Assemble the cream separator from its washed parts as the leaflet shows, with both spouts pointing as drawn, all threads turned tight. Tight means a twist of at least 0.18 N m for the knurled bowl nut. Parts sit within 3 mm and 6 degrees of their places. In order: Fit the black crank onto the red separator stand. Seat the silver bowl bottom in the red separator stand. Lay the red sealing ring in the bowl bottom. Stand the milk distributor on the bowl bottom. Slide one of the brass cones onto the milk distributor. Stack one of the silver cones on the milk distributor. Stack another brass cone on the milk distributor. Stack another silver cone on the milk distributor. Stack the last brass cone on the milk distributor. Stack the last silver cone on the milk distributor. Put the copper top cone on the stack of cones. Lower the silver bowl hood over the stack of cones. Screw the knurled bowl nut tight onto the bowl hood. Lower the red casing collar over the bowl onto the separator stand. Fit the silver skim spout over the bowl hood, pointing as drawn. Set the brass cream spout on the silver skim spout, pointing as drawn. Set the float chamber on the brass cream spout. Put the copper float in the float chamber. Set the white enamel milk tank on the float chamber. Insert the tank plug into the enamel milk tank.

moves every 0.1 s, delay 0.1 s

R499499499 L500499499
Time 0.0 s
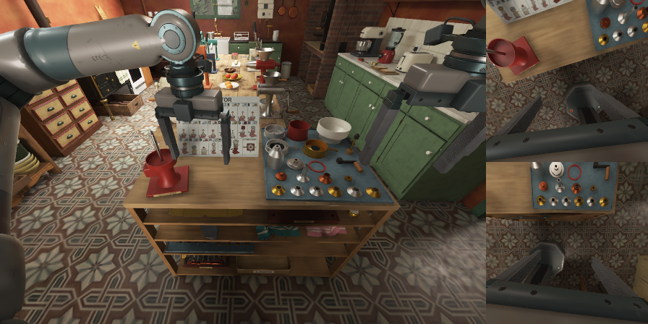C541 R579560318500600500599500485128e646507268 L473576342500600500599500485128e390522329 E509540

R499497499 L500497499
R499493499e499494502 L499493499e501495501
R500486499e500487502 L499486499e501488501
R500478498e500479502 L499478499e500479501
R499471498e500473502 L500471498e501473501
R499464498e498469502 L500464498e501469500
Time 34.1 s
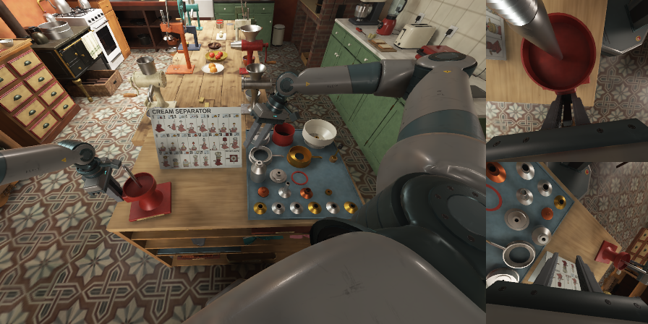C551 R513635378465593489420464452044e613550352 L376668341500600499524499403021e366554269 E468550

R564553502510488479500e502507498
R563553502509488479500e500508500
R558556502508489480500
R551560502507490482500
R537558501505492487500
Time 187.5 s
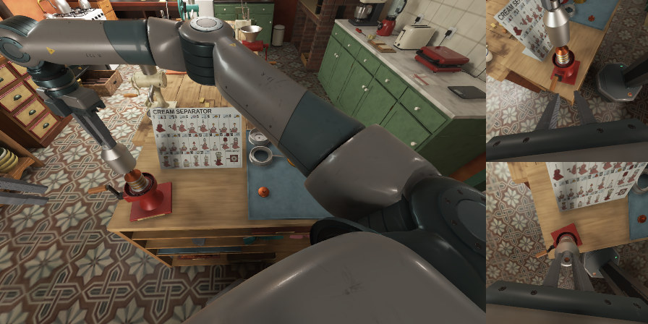C551 R400601347500600500595500469025e485536349 L357618315540586530560500420035e343541212 E468550

R502555499
R502552499
R502540499
R502528499
R502521499
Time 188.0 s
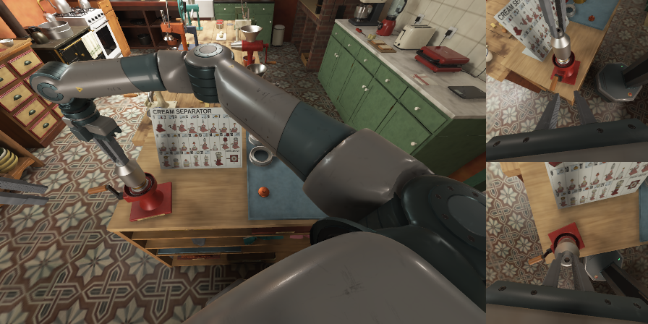C551 R400619347500600500595500469025e485546350 L357618315540586530560500420035e343541211 E468550

R502520499
R502520499
R502518500
R502513499
R502509499
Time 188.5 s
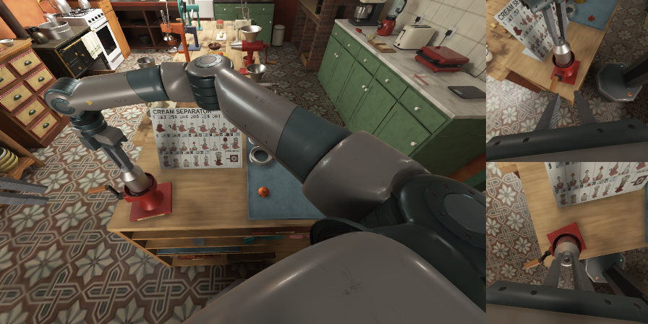C551 R400627347500600500595500469025e485552350 L357618315540586530560500420035e343541211 E468550

hold
hold
hold
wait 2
R503499499500500500521
hold
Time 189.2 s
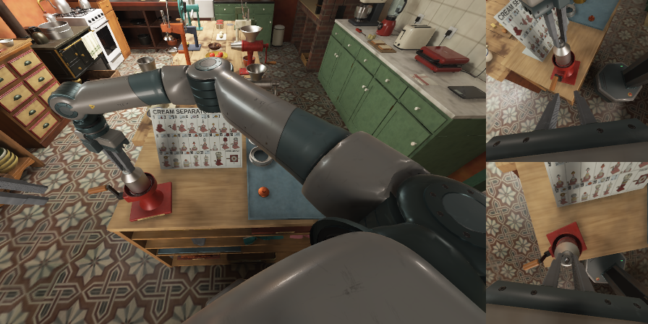C551 R400629347500600500595500469025e485552350 L357618315540586530560500420035e343541211 E468550

hold
R502499500
R502492500
R501480500
R504465500
R510454500
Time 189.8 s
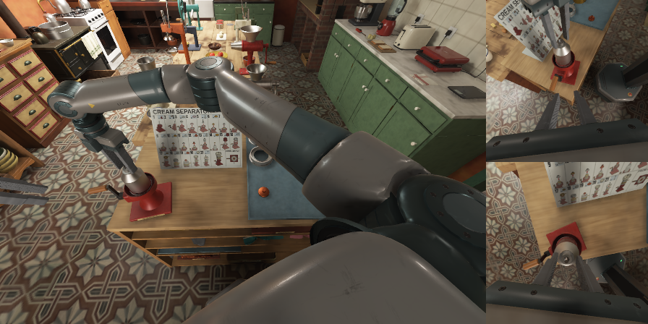C551 R400626347500600500595500469046e485550350 L357618315540586530560500420035e343541211 E468550

R524459500500500500497
R542475501500500500497
R558495502
R568509503
R573517503
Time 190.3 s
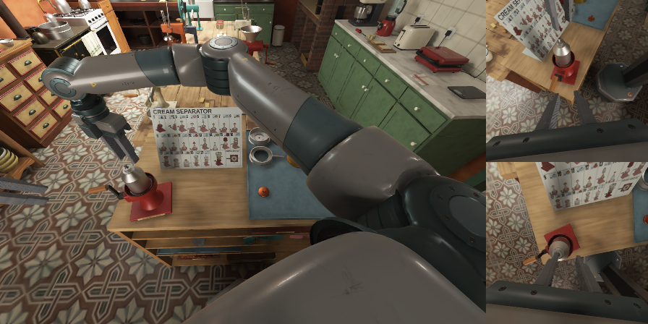C551 R412615347500600501595500469043e500544359 L357618315540586530560500420035e343541212 E468550

R575521503
R576522502
R576523502
R576523502e565512518
R576523503e566510514
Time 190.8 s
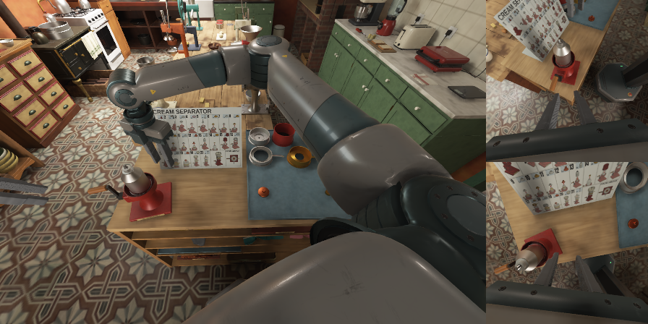C551 R437622349500600501595501469043e520547368 L357618315540586530560500420035e343541211 E468550

R576522503
R576522503
R576522502
R576522502
R575522502
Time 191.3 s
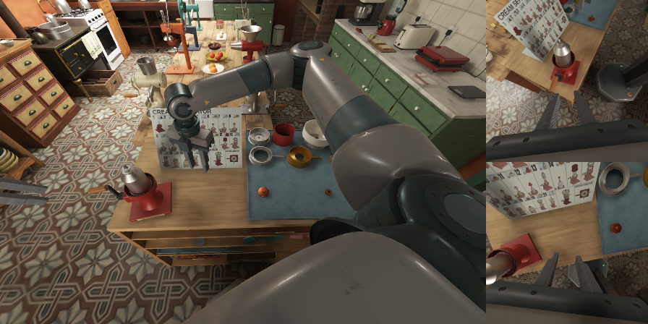C551 R465631350500600500595501469043e547551372 L357618315540586530560500420035e343541211 E468550

R575522502
R575522503e570508488
R575522503
R575522503
R575522502
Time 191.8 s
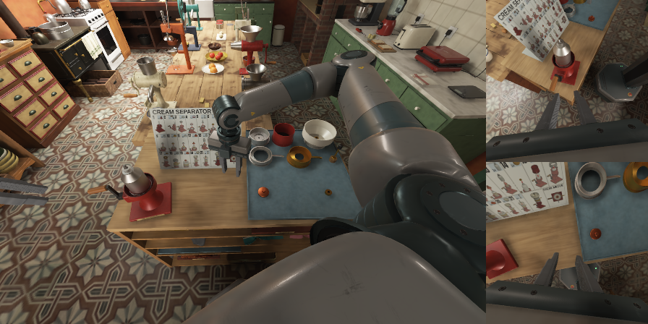C551 R493640352500600500595500469043e575556369 L357618315540586530560500420035e342541211 E468550

R575522502
R575522502
R575522502
R574522503
R574522502
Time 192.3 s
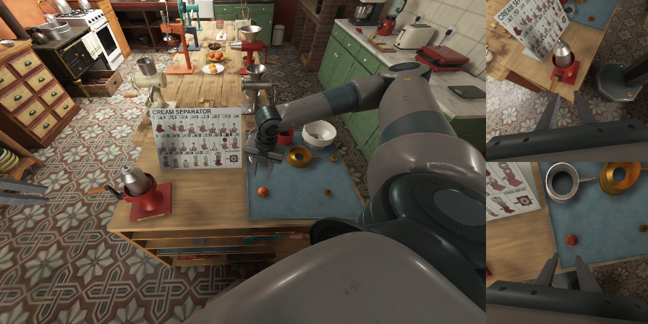C551 R524650353500600500595500469043e609559354 L357619315540586530560500420035e342541212 E468550

R574522503
R574522503
R575522503
R574522503
R575522502
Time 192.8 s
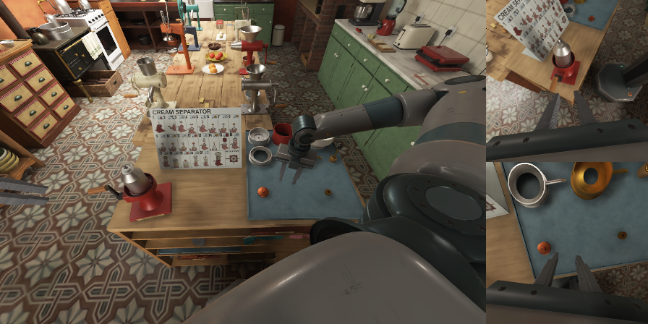C551 R552659355500600500595500469043e630557336 L357619315540586530560500420035e342541212 E468550

R574521502
R574521502
R574521503e525489461
R575522503e521491464
R568524503e515494472
